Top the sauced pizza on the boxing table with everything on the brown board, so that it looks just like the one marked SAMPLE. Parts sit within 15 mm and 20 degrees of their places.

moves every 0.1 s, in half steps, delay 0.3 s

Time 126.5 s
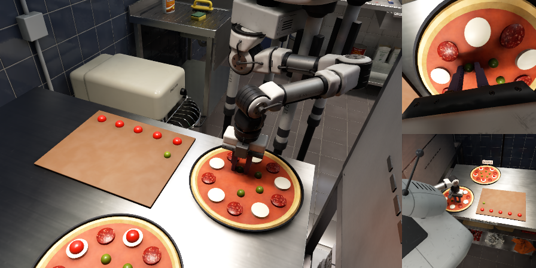C538 R538650395500600500593500464028e617590439

R500482500
R494464501500500500504
R474454507
R449458514
R424468519e452468463
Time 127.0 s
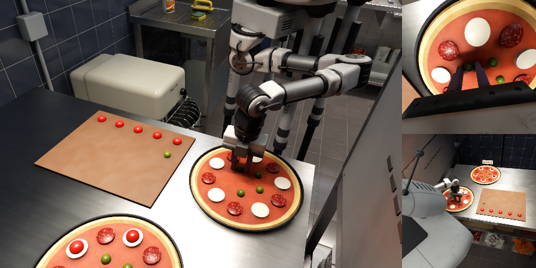C538 R538648395500600500593501464028e617590439

R408482525
R400492527
R399496528
R400498527
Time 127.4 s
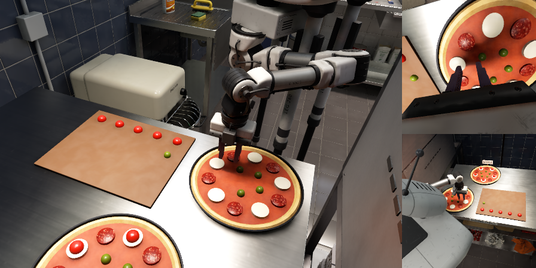C538 R527640398500600500593500464032e611585435

R400502527
R400506527
R403510526
R418518522
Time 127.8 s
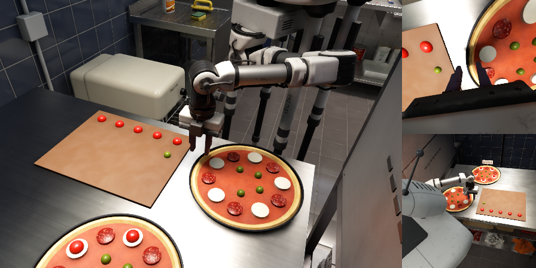C538 R507640403500600500593500464032e596581424

R437522515
R463522509
R482518505499500502500
hold
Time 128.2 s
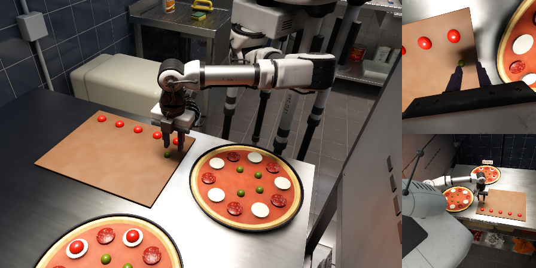C538 R489643408501600500593500464032e579580416

hold
R500500500
hold
hold
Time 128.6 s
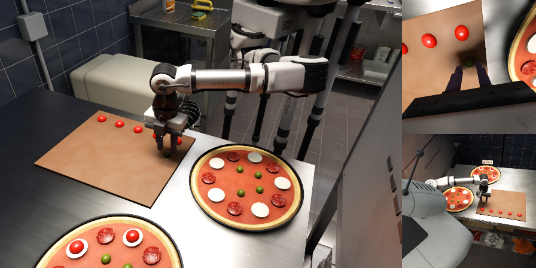C538 R485645409500600500593500464032e575582414

R501518498500500500497
R501534498
R501532498
R500516500
R500504500500500500497
R500502500
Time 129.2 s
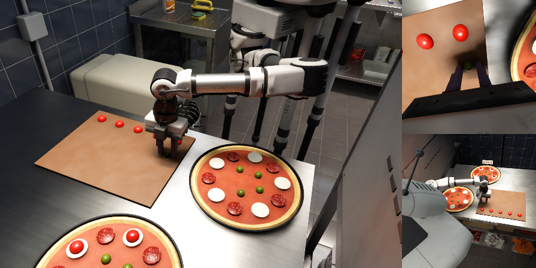C538 R485650409500600500593500464029e575583414

R500500500500500500497
R500500500
R500500500500500500497
hold
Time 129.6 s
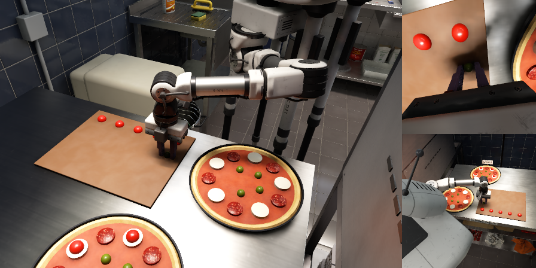C538 R485651409500600500593500464023e575584414

R500500500500500500497
R500490500
R500470500500500500497
R514456493500500500497
R539456478500500500497
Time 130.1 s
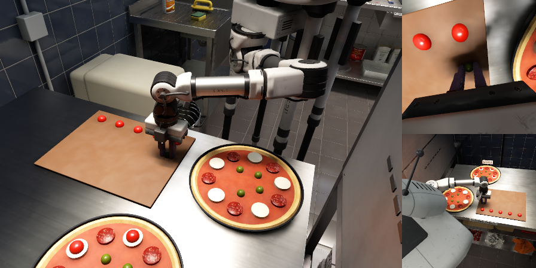C538 R485651409500600500593500464020e575584414

R568466464500500500497
R587478453
R598490448
R600498444e575504539
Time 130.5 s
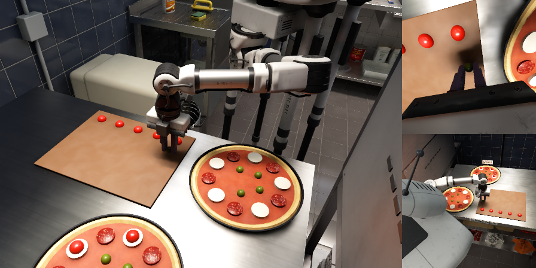C538 R488644407500600500593500464019e578582415

R601502443
R603506444
R594512450
R577518458
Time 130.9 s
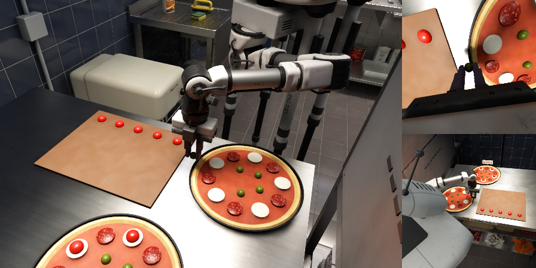C538 R507641397499600500593501464019e594582422

R551520471
R527520485501500498497
R512514493
R504508498498500499500
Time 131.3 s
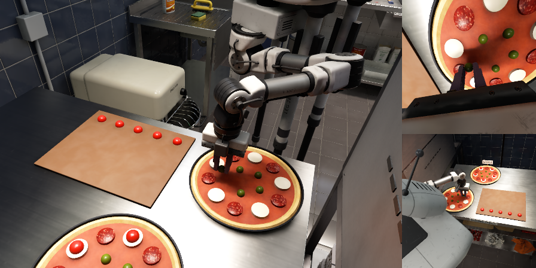C538 R525643387499600500593501464019e605585429

hold
hold
hold
hold
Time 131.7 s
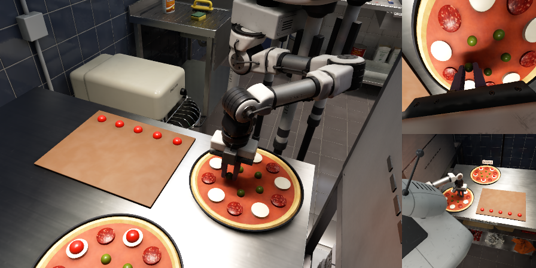C538 R529646385500600500593500464019e607587430

hold
R500512500
R500524500
R500524500
R500514500500500500509
R500506500
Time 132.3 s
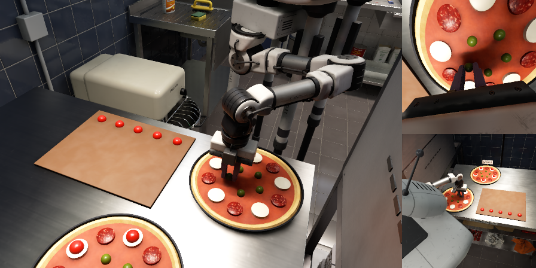C538 R529648385500600500593500464019e607587430

hold
hold
hold
hold
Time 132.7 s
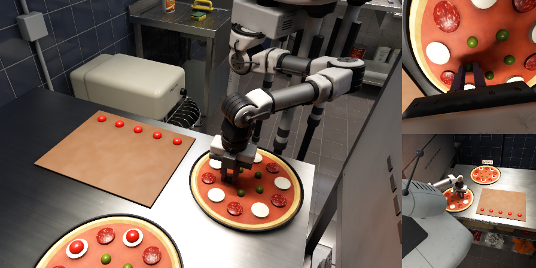C538 R529650385500600500593500464019e607589430

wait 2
R499480502
R495460504500500500513
R473452518
R444460537
R418472553
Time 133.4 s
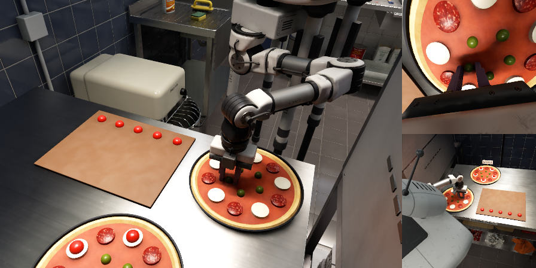C538 R529649385500600500593500464028e607589430

R407484560
R402492564
R400496566
R400498566
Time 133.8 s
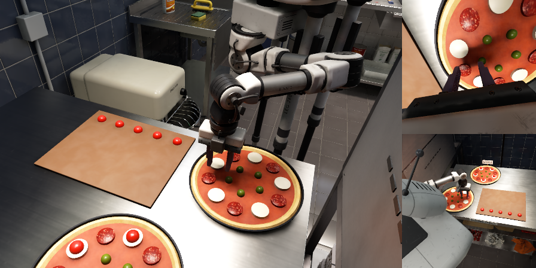C538 R519641391500600500593500464041e602584427

R400500566e417478469
R399500565
R400500566
R400500566e405510470
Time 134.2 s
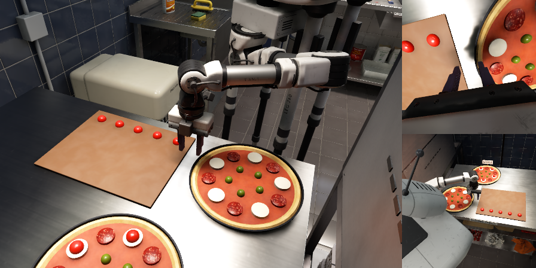C538 R500640404500600500593499464041e588580420

R402500564e400528469
R402500564
R400500566
R400498566501500503500
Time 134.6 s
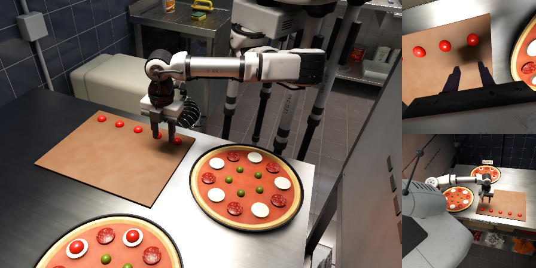C538 R480640417501600500593499464041e569578414

R400500566
R402502564
R400502566
R400504566
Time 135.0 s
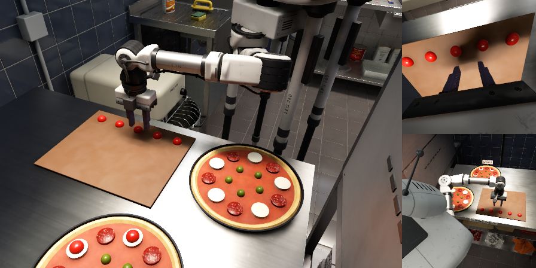C538 R459640430500600500593500464041e547580412

R404510563
R418516553
R436520541
R462520525
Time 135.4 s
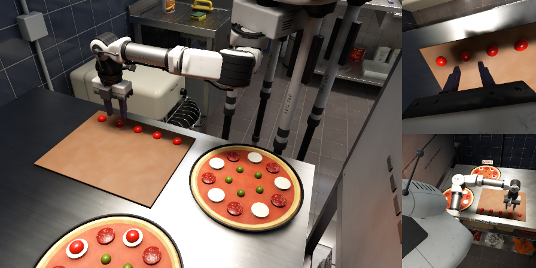C538 R439640443500600500593500464041e525580415

R482518512
R493510503
hold
hold
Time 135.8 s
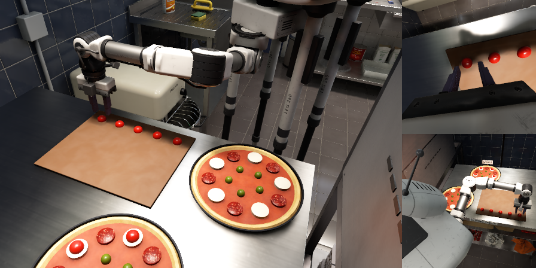C538 R426644452500600500593500464041e510582420

hold
R498518499500500500497
R496534495
R498534496
R499518497500500500497
